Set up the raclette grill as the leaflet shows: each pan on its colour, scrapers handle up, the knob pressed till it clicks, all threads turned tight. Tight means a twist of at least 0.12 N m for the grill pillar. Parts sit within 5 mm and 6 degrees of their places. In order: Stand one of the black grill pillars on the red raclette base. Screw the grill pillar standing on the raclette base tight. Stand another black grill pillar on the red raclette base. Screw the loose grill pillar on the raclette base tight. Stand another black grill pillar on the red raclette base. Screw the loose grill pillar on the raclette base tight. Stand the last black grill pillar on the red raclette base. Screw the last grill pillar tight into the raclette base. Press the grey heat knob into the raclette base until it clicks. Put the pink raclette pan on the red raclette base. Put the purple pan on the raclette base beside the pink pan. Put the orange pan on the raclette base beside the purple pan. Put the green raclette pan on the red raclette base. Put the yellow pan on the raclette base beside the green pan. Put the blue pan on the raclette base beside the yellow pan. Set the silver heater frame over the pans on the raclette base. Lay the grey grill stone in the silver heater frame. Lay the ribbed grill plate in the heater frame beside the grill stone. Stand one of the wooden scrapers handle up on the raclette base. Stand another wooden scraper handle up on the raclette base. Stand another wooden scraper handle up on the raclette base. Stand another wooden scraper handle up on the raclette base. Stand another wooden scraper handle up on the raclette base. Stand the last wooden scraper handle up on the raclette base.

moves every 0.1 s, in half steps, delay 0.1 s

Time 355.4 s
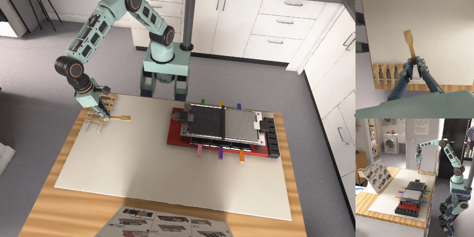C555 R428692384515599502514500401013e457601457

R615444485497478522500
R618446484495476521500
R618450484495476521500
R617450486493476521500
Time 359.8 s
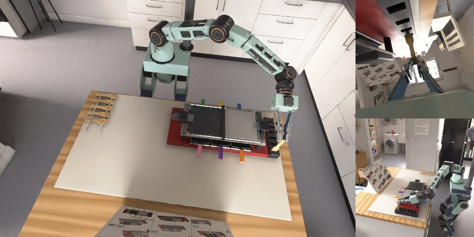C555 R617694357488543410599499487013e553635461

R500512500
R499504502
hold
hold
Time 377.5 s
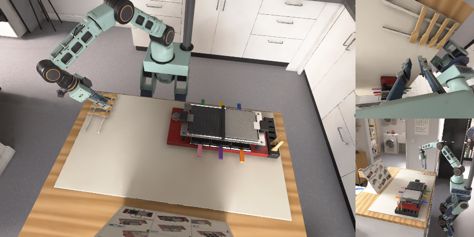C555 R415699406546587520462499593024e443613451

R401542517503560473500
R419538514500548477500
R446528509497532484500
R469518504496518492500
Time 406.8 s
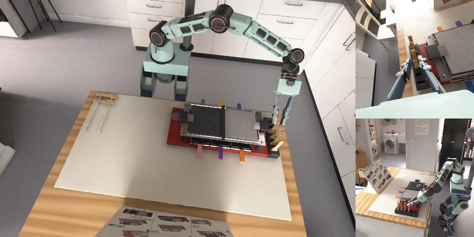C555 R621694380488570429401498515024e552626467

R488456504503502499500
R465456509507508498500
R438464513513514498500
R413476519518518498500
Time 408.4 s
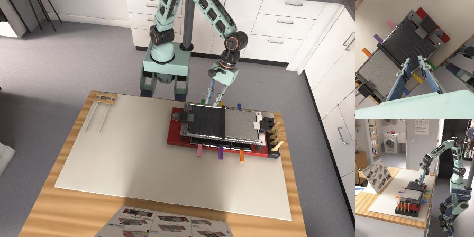C555 R541685399484597481423499563024e502588477

R376512527518524485500
R381512526517524482500
R381514526517524482500
R379516526517524482500
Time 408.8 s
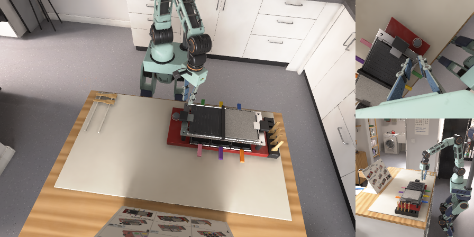C555 R514688405495600496435499576024e491584484

R379516526515524482500
R379516526513524481500
R379518526513524481500
R381520524511524481500
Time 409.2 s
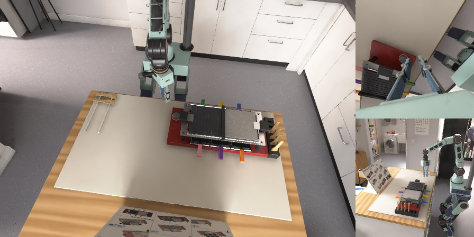C555 R487691411510599507450499587024e484584485

R381520524509524480500
R381520526509524480500
R379522526509524480500
R380524524507524479500
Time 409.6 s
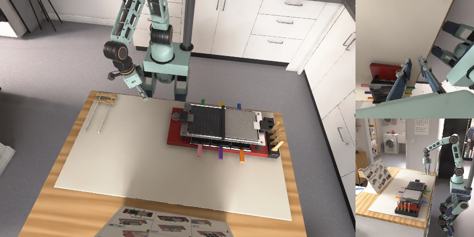C555 R461695416528595511467499594024e476586478

R381524524505524479500
R381524524503524478500
R383526525503522478500
R381528524502522477500
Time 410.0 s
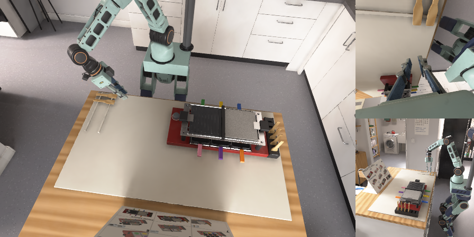C555 R435700422546588508484500599024e460595466

R381530524502524477500
R386530524501524479500
R390530523498522480500
R409526519498518482500
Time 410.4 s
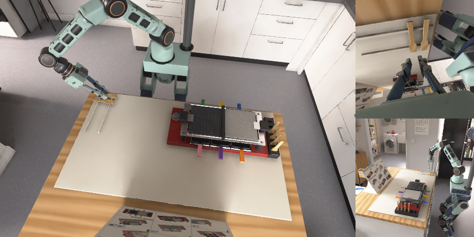C555 R409707427562578500502499600024e436611460

R432524514498514487500
R460516505498510493500
R480510502
R494504500500502500500
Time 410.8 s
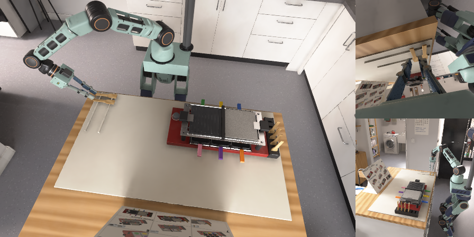C555 R394711431570571492512499599024e420626462

hold
hold
hold
hold
R501510498
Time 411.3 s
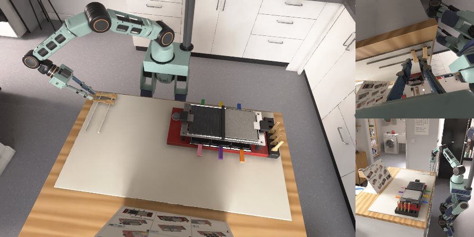C555 R392712431570571491513500599024e420627462

R503520499
R503530499
R502534501
R500528500
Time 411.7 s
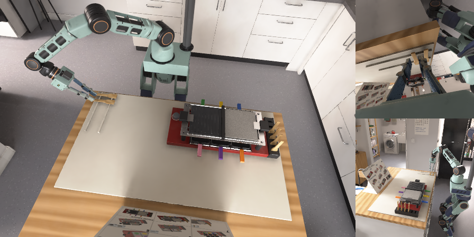C555 R392716431570571491513500599024e419628461

R500518500
hold
R500502500
R500500500500500500482
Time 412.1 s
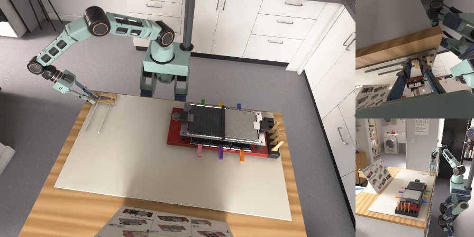C555 R393720431570571491513500599024e418630461

hold
hold
hold
hold
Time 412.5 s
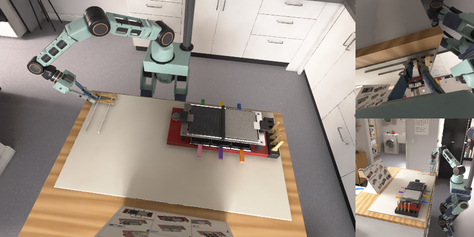C555 R393720431570571491513500599013e418630461

hold
hold
hold
hold
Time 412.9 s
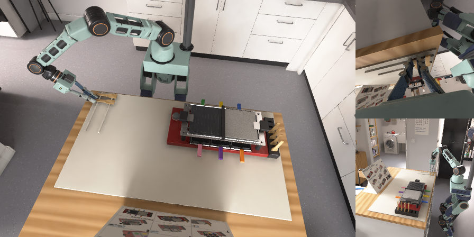C555 R393720431570571491513500599013e418630461

hold
hold
R500492500
R503480499500498500500
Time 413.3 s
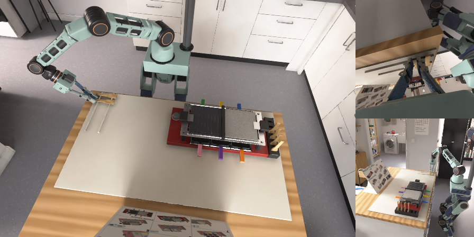C555 R393720431570571491513500599013e418630461

R511466498501496504500
R529458495500494506500
R556450492501490511500
R580448488503484516500
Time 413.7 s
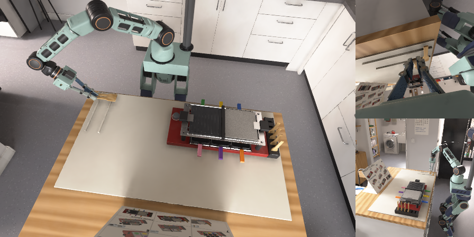C555 R397713430567573493510500599013e422624461

R601450482504478520500
R615454481501476522500
R621456481501476522500
R621456481501476522500
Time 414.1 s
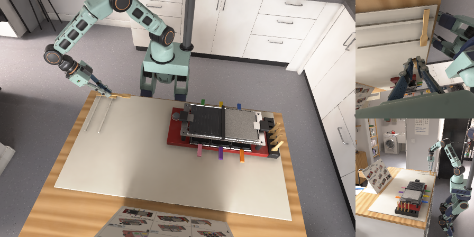C555 R420702426555583503494500600013e445604462

R619456480498476523500
R622458479497476522500
R624460479495474521500
R620462478495474521500
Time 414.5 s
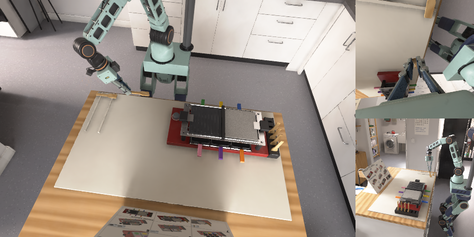C555 R447693422538592510476499597013e468589473

R622462479493476521500
R622462479493476521500
R622464479491476520500
R622466479489476519500
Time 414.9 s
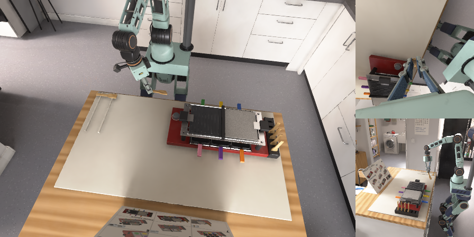C555 R471685417521597511460499592013e480584487

R622468479489476519500
R624468477487476519500
R624468477485476518500
R624470479485476518500
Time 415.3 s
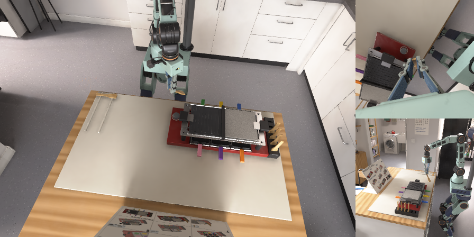C555 R501677412501600503442498582013e486583493

R624470477485476518500
R624472477484476516500
R627474476482474515500
R624474477482474515500
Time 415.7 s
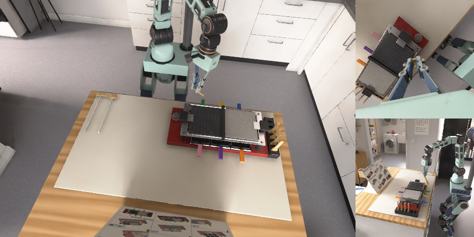C555 R529670407488599490428498570013e492584488

R624476477480476514500
R625478476478476514500
R627478476479474512500
R627478476479474512500
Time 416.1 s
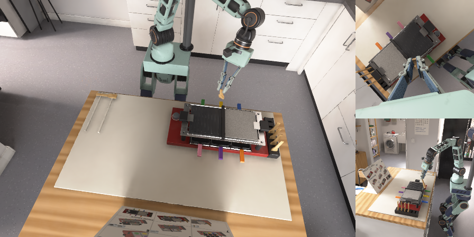C555 R557665401479594473417498555013e503588479

R627480476477474511500
R627482474475474510500
R627482474476474509500
R627484474477474507500
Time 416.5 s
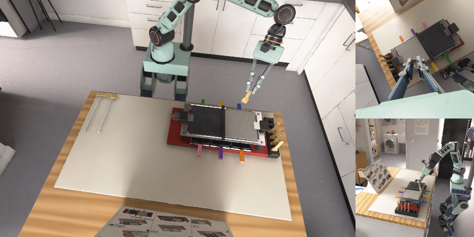C555 R585660396478586454408497539013e521597471

R627486474475474506500
R623490475473474505500
R607506478475476504500
R583526480482482502500
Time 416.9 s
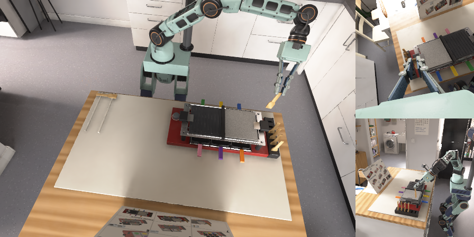C555 R612658391484575436402498522013e541611470

R553556487489488501500
R527580490494492500500e507514492
R508586494496496499500e498504489
R501580496
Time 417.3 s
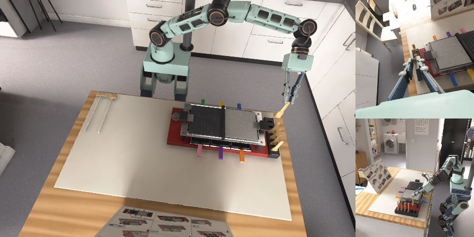C555 R623671389488570430401498515013e549620470

R498558499
R498536499
R498516499
hold
